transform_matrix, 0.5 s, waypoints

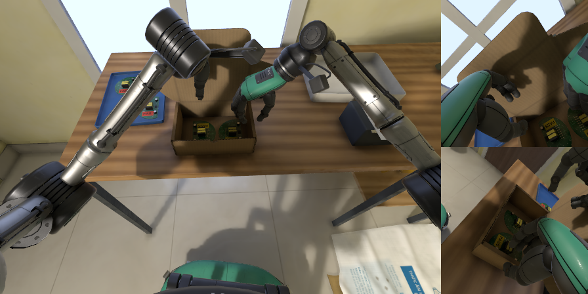R 515 -34 865, -1 0 -100, -13 99 0, 27, tips 15 28 124, 21 69 125, 4 71 125, -12 70 122, -28 72 109. L 522 98 956, 18 7 -98, -97 -13 -19, 40, tips 15 -19 124, 24 -74 125, 6 -75 125, -10 -40 66, -22 -39 59. Base. Head 6 47. Camera 140 8 1264, 56 7 -82, 10 -99 -1
right matrix: -0.991 -0.130 -0.013 0.515 -0.130 0.991 -0.002 -0.034 0.013 0.000 -1.000 0.865; gripper: 0.027; thumb: 0.015 0.028 0.124; index: 0.021 0.069 0.125; middle: 0.004 0.071 0.125; ring: -0.012 0.070 0.122; little: -0.028 0.072 0.109
left matrix: 0.137 -0.974 0.182 0.522 -0.990 -0.127 0.068 0.098 -0.043 -0.190 -0.981 0.956; gripper: 0.040; thumb: 0.015 -0.019 0.124; index: 0.024 -0.074 0.125; middle: 0.006 -0.075 0.125; ring: -0.010 -0.040 0.066; little: -0.022 -0.039 0.059
base: 0.000 0.000 0.000
head: 0.101 0.821

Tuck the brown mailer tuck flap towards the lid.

right matrix: -0.991 -0.130 -0.011 0.515 -0.130 0.991 -0.002 -0.034 0.012 0.000 -1.000 0.839; gripper: 0.021; thumb: 0.015 0.029 0.124; index: 0.021 0.065 0.125; middle: 0.004 0.066 0.125; ring: -0.012 0.065 0.122; little: -0.028 0.067 0.109
left matrix: 0.139 -0.946 0.294 0.552 -0.990 -0.131 0.048 0.082 -0.007 -0.297 -0.955 1.064; gripper: 0.030; thumb: 0.015 -0.022 0.124; index: 0.024 -0.069 0.125; middle: 0.007 -0.071 0.125; ring: -0.009 -0.040 0.066; little: -0.021 -0.039 0.060
